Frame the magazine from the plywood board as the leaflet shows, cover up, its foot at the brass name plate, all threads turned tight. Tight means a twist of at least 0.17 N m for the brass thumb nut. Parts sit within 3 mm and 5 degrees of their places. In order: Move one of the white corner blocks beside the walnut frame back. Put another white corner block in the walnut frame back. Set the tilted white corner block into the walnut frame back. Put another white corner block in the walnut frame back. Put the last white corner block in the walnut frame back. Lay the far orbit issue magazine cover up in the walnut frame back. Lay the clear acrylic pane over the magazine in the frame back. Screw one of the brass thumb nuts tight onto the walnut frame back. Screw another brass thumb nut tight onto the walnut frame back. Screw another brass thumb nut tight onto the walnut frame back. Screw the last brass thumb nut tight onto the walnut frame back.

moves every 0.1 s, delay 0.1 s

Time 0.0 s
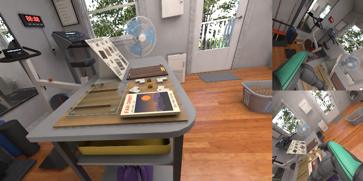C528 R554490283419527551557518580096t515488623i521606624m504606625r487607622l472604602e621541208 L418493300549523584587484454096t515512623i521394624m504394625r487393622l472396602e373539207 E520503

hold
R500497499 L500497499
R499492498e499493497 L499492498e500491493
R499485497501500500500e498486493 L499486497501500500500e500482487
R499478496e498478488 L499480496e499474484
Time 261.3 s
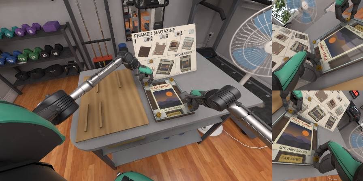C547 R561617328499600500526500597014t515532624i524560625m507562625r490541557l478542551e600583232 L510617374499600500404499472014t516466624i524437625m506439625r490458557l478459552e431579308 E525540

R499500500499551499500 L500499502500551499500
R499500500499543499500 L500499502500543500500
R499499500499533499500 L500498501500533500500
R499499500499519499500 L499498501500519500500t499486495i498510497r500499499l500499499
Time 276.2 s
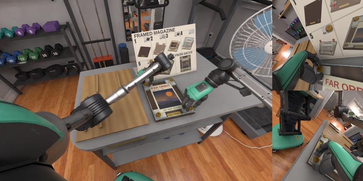C547 R561617328499600500404499473028t515525624i524568625m506569626r490541565l479540559e593565257 L510617374500600500573500431029t515475624i524432625m507431625r490460566l479461560e461584305 E525540

Rt500502501i500497500m500496500 Lt500497500i500503500m500503500
Rt500507501i500495500m500494500 Lt500495500i500505500m500505500
R499500500t500504500i500495500m500494500 L499500500500499500500t500495500i500505500m500505500
R499500500500499499500t500506500i500494500m500494500 Lt500495500i500505500m500505500
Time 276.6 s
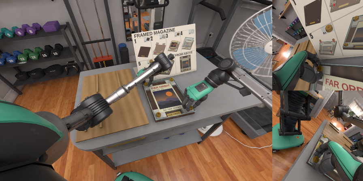C547 R561617328499600500404499473021t515529625i524565626m506565626r490541566l478539560e593565257 L510617374500600500572500431022t515472625i524435625m507435625r490460566l479461560e461584306 E525540

Rt500504499i500498500m500498499 Lt500498500i500504500m500504500
Rt501510498i499497499m500496498r500500498l501500498 Lt500495498i499502499m500502499
R500500500500502500500t501516495i499495498m499494497r500500497 L499500499500502500500t501489496i499504498m499503498r500500497l500500498
R500499500500510501500t501517494i499494497m499493496l501500497 L499499499500510500500t502483494i499507497m499506496
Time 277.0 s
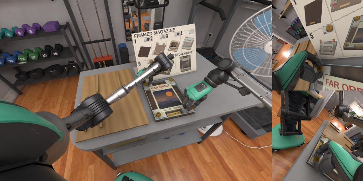C547 R561617328500600500404500472016t515531625i523561625m506562625r490541565l479539558e592564257 L510617374500600500573500432017t515470624i524438625m507439625r490460566l479461559e461584306 E525540

R499499500501520500500t501515495i499494498m500492497r500500497 L499499499500520500500m500505497r500500497l501500497
R499499499501534500500t500511497i499495499m500493498r500500497l501500498 L499499499500534500500t501485496i499508498r500500497
R500499499500545500500r500500497l500500498e529511461 L499499499500545500500m500504499l501499498e453503498
R500499499500551500500t500512497r500500497l500500498 L499499499500551500500r500500497l500500498
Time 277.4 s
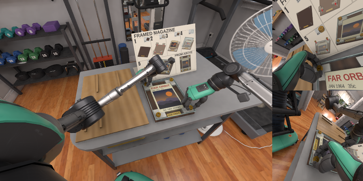C547 R561617328500600500400500508015t515532624i524561625m506562625r490540561l479539555e598568250 L510617373499600500545500411014t516467624i524438625m506440624r490460562l479460556e453586305 E525540

R500500499500552500500t501514496i499495498m500492497l500500498 L499499499500553499500i498509497l500500498
R500500499501553500500t501515495i499494498m500491496r500501497l500501498 L499499499500553499500t500487496i498510497m500506498r500499497l500500498
R501500499501553500500t502517495i499493498m500490496l500501498 L499499499500553499500
R500500499500552500500 L499499499500553499500t499488496r500499498l500499498
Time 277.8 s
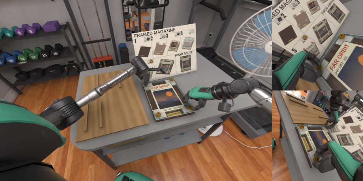C547 R561617328501600500432501573014t515532624i524560625m507562626r490541558l479540553e608570235 L510617374499600500473499404014t516466624i524437625m506439625r490460559l479460553e434584304 E525540

R500500499500552501500m499490496r499501499l500501499 L499499499500553499500
R499500500500552500500 L499499500500552499500
R499500500500553500500 L499499501500552499500r500499499l500499499
R499500500500553499500t501515495r500501499l500501499 L499499502500552499500
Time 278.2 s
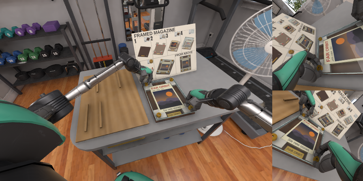C547 R561617328500600500498500600014t515533624i524560625m506562626r490542557l478541551e608574230 L509617374499600500415499447014t515467624i524437625m506439625r490459557l478459552e426578306 E525540

R500500500499553499500 L499499502500553499500
R500500501499553499500e466514530 L500499502500553499500r499499499
R500500501499552499500t501514495i499494498m500491496r500501500 L500499502500551500500
R499500500499544499500 L500499502500543500500
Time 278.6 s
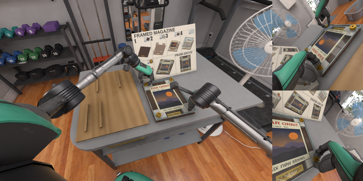C546 R561617329499600501566500575014t515532624i524560625m506562626r490543556l478542551e597582239 L510618374500600500402500518014t516467624i524437626m506439625r490458556l478458551e437573313 E525540

R499500500499533499500 L499499502500533500500
R499500499499519499500t501516495 L499499501500519500500
Rt501514496
Rt501512497i499497499m500493497
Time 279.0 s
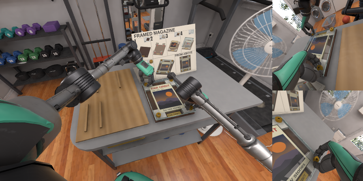C546 R561617329500600501590500544014t515532624i524560625m506562625r490543556l478542551e585584247 L510618374500600500416501555014t516467624i524437626m506439625r490458556l478458551e452565318 E525540

R500499499499500500500
Rt501509498i499497499m500494498 Lt499491497i498509497m500504498
Rt500503499i500498499m500498499 Lt500497499i499503499m500501499
Rt500499500i501500500m499500500 Lt500501500i500499500m500499500
Ri500501500m500501500 L499498501t500501500i500499500m500499500
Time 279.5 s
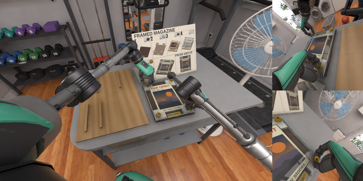C546 R561617329500600500590500543016t515531625i524561625m507563626r490543556l478542551e585584247 L510617374500600500416500555015t516467624i524436626m506438625r490458556l478458551e452565319 E525540

R500498500t500498500i499502500m500502500 L499497500t500502500i500499500m500499500
R500493500t500498500i499502500m500502500 L499492500t500503500i500499500m500499500
R499488500500499500500t500495500i500506500m500505500r500499501l500499501 L499488500500499500500t500506500i500496499m500495499r500501501l500501501
R499490499500491500500i500506500r500500503e510495498 L500490499500491500500i499497499m500495499r501503503l500500503
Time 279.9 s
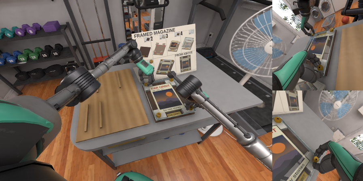C546 R561614329500600500590500544023t514528625i524564625m507566626r490543556l478542551e585584248 L510615375500600500416500554022t516471624i525432626m506435625r490458556l478458551e452564319 E525540

R500496499500480500500r500499504l501498505e519495490 L500496498500481500500t499504500m500496500r500501506l501502505
R501500499500466500500r500497505l501499504e529494480 L499500498500466500500t499502501i499500501r500501505l501501503
R500500499500455500500m500500499r500498506l501499506 L499499499500455500500l501502503
R500499498500449501500r500499505 L499500497499449500500i500501500r500500502l501501503
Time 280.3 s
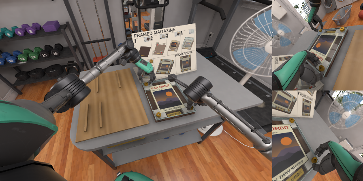C547 R561614328500600500570500571029t514525625i524569625m507569626r490540561l478540555e592582244 L509614374499600500403499523029t515475624i524430626m506431625r490460562l478460556e442569316 E525540

R500499498500447501500l500499503 L500499497500448499500r500500502
R501499499500447501500r500500502 L501500497500448499500r500500502l500500502
R501499500500448501500l500500501e524480483 L501500498500448499500r500500502
R502499500501448501500 L501500498499448500500r500500502l500500501
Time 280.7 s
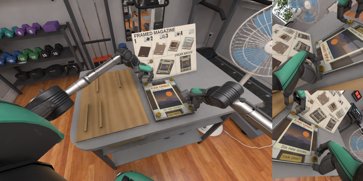C546 R561614328501600499503501600029t514525625i524569625m507569625r490540566l478539559e605577233 L509614374499600500412499452029t515475625i524431625m506431625r490460564l479461559e427575309 E525540

R502499500501448501500 L501500499500448500500
R502499501500448502500 L502500499500448500500
R501499501500448502500 L501501500500447500500
R500499501500447502500 L501501500500447501500
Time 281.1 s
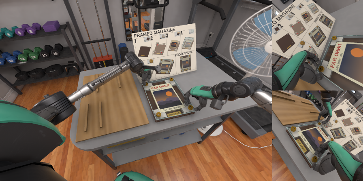C547 R562613328501600499435501576029t514525625i524569625m507569625r490540566l478539560e609570232 L510613373501600500468500405029t515475625i524431625m506431625r490460566l479461559e428580306 E525540

R499499501500447501500 L500501501499447501500e545507505
R499499501500448501500 L501500501499447501500
R499499501500449501500 L500500500499449502500
R499499500500457500500 L501500499499457502500
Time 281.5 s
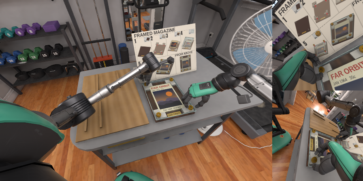C547 R562613328500600500401500513029t514525625i524569625m507569625r490540566l478539560e603567245 L510613374501600500540500408029t515475625i524431625m506431625r490460566l479461559e445583307 E525540

R498499500499467500500 L501500499499467502500
R499500500499481500500 L500500499499481501500
L500500499500493501500
hold
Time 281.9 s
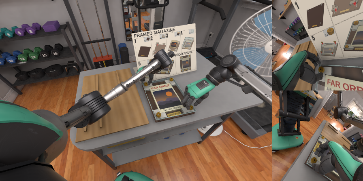C547 R561613328499600500404499473029t514525625i524569625m507569625r490540566l478539560e594564256 L510614373500600500573500431029t515475625i524431625m506431625r490460566l479461559e459582307 E525540

hold
R501499499t501504500i500498500m500498500 Lt500496500i500503500m500502501
R503499500t501509500i500492500m500492500 L500500499t500494500i500509500m500508501
R503500500t500506499i500493500m500494500 Lt500494500i500511500m500511500
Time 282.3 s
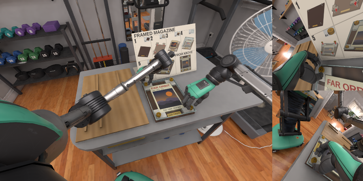C547 R561613328499600500404499473026t515527625i524567625m507568625r490540566l478539560e593563257 L510614373500600500572500431025t515473625i524433625m506432626r490460566l479461559e460582307 E525540

Rt501512497i499495499m499495499r500500499l500500499 Lt500495500i500506500m500506500
Rt500501500i500498500m500499500r499500500l501500500 Lt500495500i500504500m500504500
Rt500501501i500496501m500496501r499500500 Lt500495499i499503499m500503499
Rt499500502i500497501r500500501 Lt501484494i498509497m499509496r500499498l500500498
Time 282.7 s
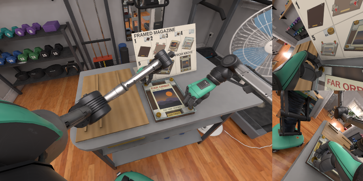C547 R562613328499600500404499473011t515535624i524561625m506562625r490540566l479539559e594563257 L510614373500600500572500431009t515466625i524442626m506441626r490460566l479461559e460582307 E525540

R500501500t500503499i500497499m500498499r501500500 L500501500t500499500i501500500m500501500r500499500l501500500
R500503500t502521492i498489496m499490495r500500498l500500498 L500503500i501497501r500500501l500500501
R500506499t500501500i500499500m500499500r500500499l499500500 L500506499l500500501
R499507499t499495502i501503501r500500501l500500501 L500507499
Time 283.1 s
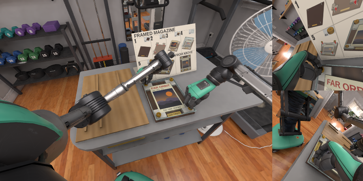C547 R562614328499600500404499473000t516545621i523553624m506554623r490540565l479539558e593564257 L510614373500600500572500431004t515462624i524443625m506444625r490460566l479461560e460582307 E525540

R500510500500500499500r500500501 L500510499m500498501
R500512500t500493502i501506502 L500512500
R501513500499501500500t500491502i501506502 L500513500499501500500m500497502
R501513500499509500500t500490503i501507503 L500513500498509500500
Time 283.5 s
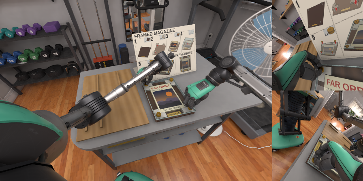C546 R562615329500600501404500473000t515542622i523553624m506556624r490540566l479539560e593564258 L510615375500600501572501431005t515463624i524443625m506444624r490460566l478461560e460583308 E525540

R501513500499520500500t500490503i502508503m500503502 L500513500498519501500m500497503e478505499
R502514500499534500500t500489503i502509503e523513469 L500513499499534501500m500496503e463505498
R502514500499545500500t500488503i502511503m500504502 L500513499499546501500t498502500i500501500e452504496
R503514500499551500500t500487504i502512503 L499513499498552501500m501495504e448501494
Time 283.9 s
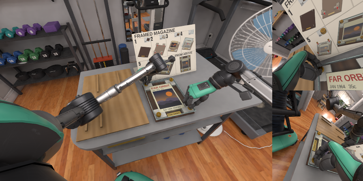C546 R562615329500600501400500507000t515541623i523553624m506556624r490540566l479539560e599567252 L510615375500600501545501411004t517462624i524442625m506445624r490460566l478461560e452584308 E525540

R503514500499553500500t500486504i502513503 L499512499498553501500t497503501m501494504e450496495
R502514500499553500500t500485504i502513504m500504503 L499512499498553501500e454491495
R502514500499553500500t500501500 L499512499499553500500t497504501e461488497
R502514500499553500500t500507498i503513504m501505503e504511479 L499513499498552500500i499502499m501493504
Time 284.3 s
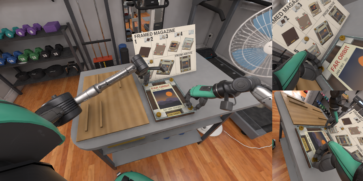C546 R562615329500600501431499572013t515528627i523555624m506556625r490540566l479539560e609569236 L510615375499600501473501404005t515462624i524441626m506444624r490460566l478461560e433581308 E525540

R501515500498552500500t500508498 L499512500498552500500i499503499m501493505
R501515500498553500500i503514504 L499512500498553501500t501500500
R501515501498553500500m500505503 L499512501499553501500t501498500i499504499
R501515501498553500500i503515504 L499513501499552501500i500504499m501492505
